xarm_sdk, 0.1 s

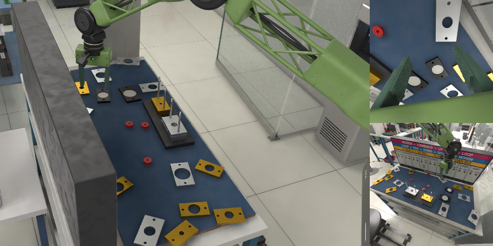R 1075 -211 133, -1 5 -100, 96 28 1, 73. Base. Camera 448 895 973, 20 -76 -62, -94 -32 9
arm.set_servo_cartesian([1074.6, -210.5, 133.0, 179.5, -3.1, 106.0])
arm.set_gripper_position(594)
base.move(0.0, 0.0, 0.0)

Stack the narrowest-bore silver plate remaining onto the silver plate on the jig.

arm.set_servo_cartesian([1106.8, -187.2, 102.0, 179.6, -4.1, 96.5])
base.move(0.0, 0.1, 0.0)
